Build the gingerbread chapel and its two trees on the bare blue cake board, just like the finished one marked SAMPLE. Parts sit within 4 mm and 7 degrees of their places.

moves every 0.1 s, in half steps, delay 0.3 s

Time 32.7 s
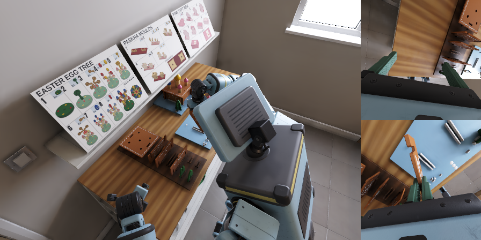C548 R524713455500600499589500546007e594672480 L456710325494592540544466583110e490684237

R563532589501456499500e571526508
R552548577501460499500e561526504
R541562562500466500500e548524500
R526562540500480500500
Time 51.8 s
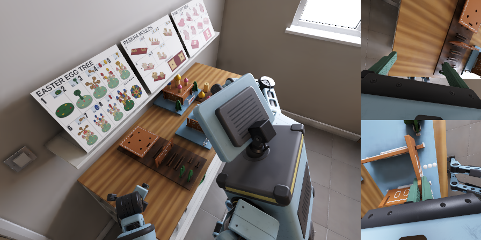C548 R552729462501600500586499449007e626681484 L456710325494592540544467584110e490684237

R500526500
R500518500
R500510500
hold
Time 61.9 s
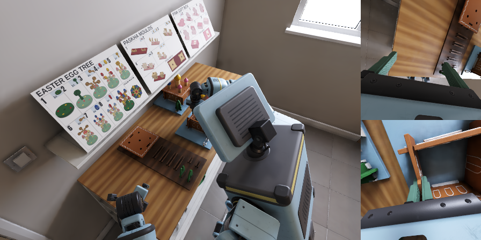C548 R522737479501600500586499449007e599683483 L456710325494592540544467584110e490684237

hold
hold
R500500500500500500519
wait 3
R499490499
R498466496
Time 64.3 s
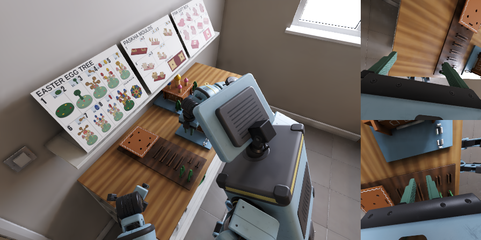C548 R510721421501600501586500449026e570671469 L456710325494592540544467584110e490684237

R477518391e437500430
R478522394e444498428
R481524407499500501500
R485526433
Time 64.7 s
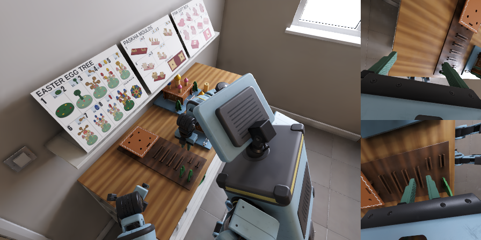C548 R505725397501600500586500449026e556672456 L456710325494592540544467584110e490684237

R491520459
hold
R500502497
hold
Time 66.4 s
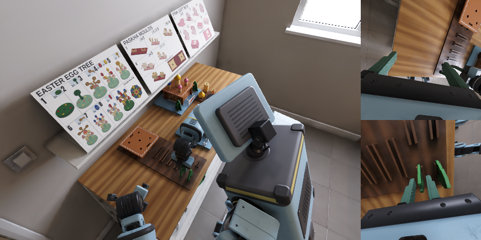C548 R501741376499600499586500450026e544679442 L456710325494592540544467584110e490684237

hold
hold
R500486500
R500462500
R503436503
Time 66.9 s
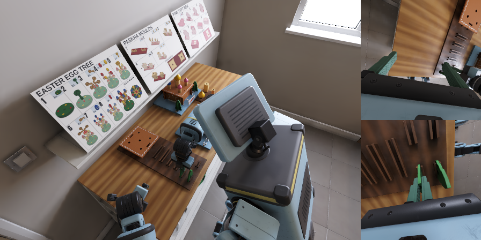C548 R501741376499600499586500450006e544679442 L456710325494592540544467584110e490684237

R509420511
R518430525
R529460542
R541490559
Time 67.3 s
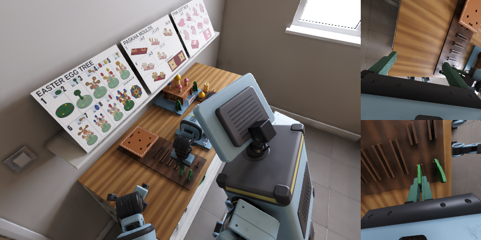C548 R502731376499600499586500450006e545673443 L456710325494592540544467584110e490684237

R551506575
R555514582e562504572
R558514585
R558514585
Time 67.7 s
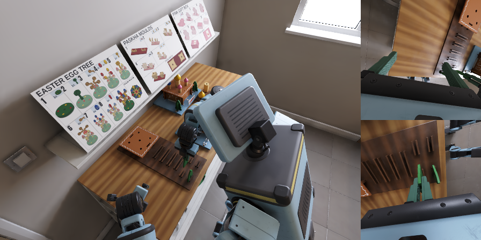C548 R507723384499600499586500450006e551671450 L456710325494592540544466584110e490684237

R558514585501500499500
R559514583
R559514583
R556516581e591512545
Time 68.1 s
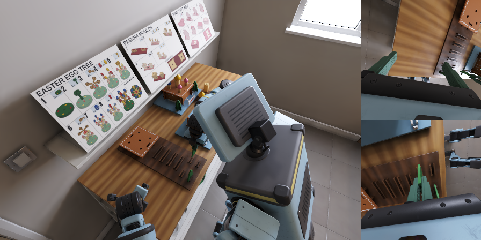C548 R519726403499600499586500450006e566673466 L456710325494592540544466583110e490684237

R554516581e593508538
R543518563
R529522540
R514520521
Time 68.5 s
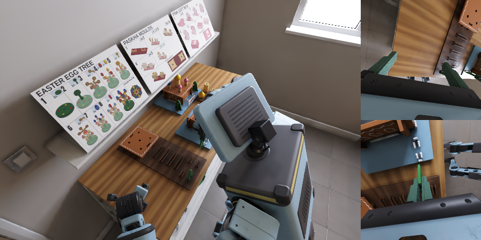C548 R532730421499600499586500450006e586677478 L456710325494592540544466583110e490684237

R503510508
hold
R500500500501500499500
hold
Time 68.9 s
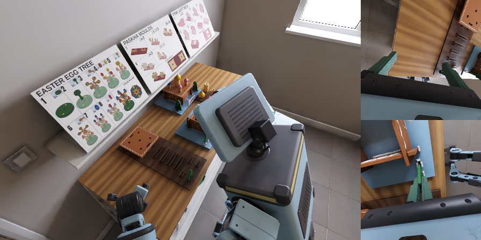C548 R539734431499600500586500450006e598679482 L456710325494592540544467584110e490684237

hold
R500502500
R500508500
R500512500
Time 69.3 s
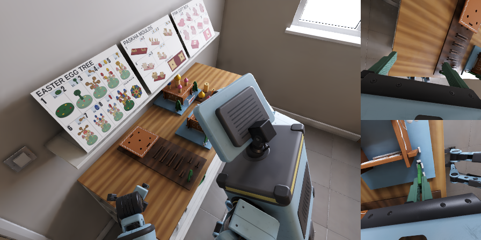C548 R539734431500600500586500450006e598680482 L456710325494592540544467584110e490684237

R500512500
R500510500
R500510500
R500510500
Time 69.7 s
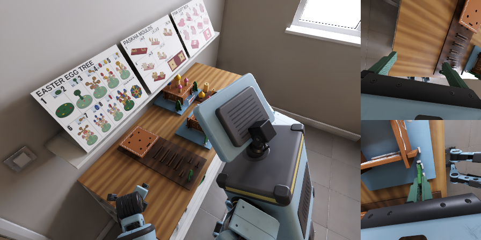C548 R539736431500600500586500450006e598680482 L456710325494592540544467584110e490684237

R500512500
R500512500
R500508500
R500500500
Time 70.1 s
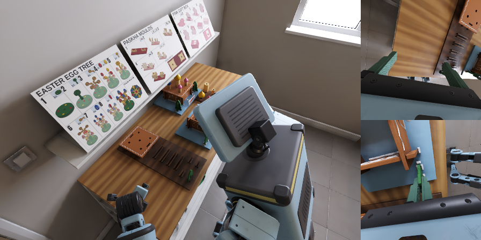C548 R539738431500600500586500450006e597681483 L456710325494592540544467584110e490684237

hold
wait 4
R500500500500500500520
hold
hold
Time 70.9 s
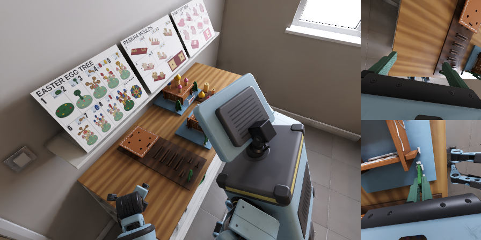C548 R539739431500600500586500450006e598682483 L456710325494592540544467584110e490684237

hold
R500498500
R498476496
R495452490
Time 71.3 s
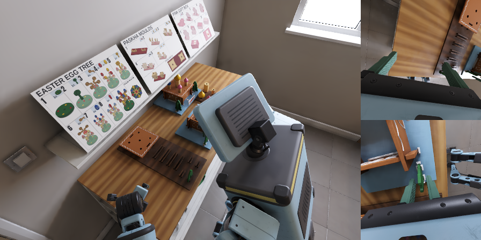C548 R539739431500600500586500450026e597682483 L456710325494592540544467584110e490684237

R487434472
R478430450
R468442428
R462462414e414460458
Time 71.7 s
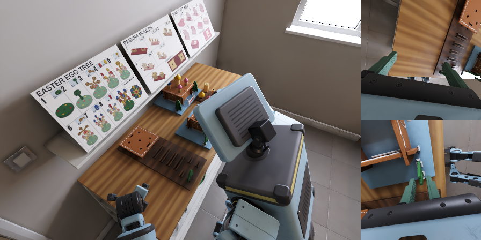C548 R538732430500600500586500449026e597680482 L456710325494592540544467584110e490684237

R460480407
R460492404
R457502404
R457508404
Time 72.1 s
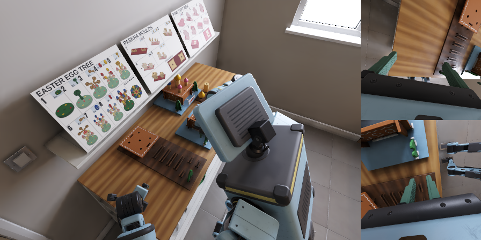C548 R531721414500600500586500450026e582672476 L456710325494592540544467584110e490684237

R457512404499502501500
R457514404e430494426
R459514409
R462516414
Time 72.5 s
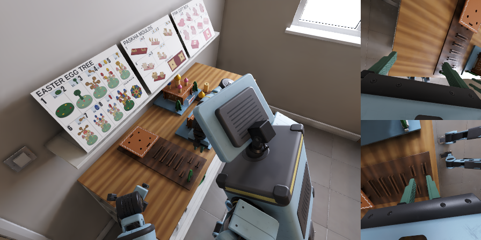C548 R522722393500600500586500449026e562669462 L456710325494592540544467584110e490685237

R471520433
R481518456
R491512481
R497504494
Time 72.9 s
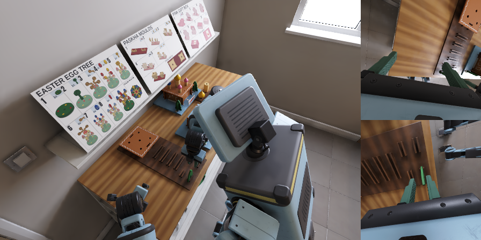C548 R514725373500600500586500449026e548669446 L456710325494592540544467584110e490684237

hold
hold
R499514501499500501500
R500528503
R501530501
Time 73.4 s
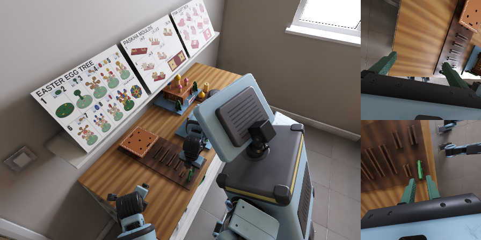C548 R512727369500600500586500449026e545670440 L456710325494592540544467584110e490684237

R500522500
R500514500
hold
R500500500
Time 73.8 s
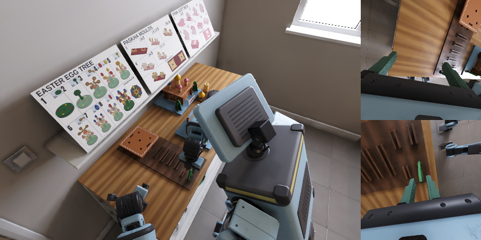C548 R512732369499600499586500449026e544673441 L456710325494592540544467584110e490684237

hold
R500500500499500499480
R500500500
hold
hold
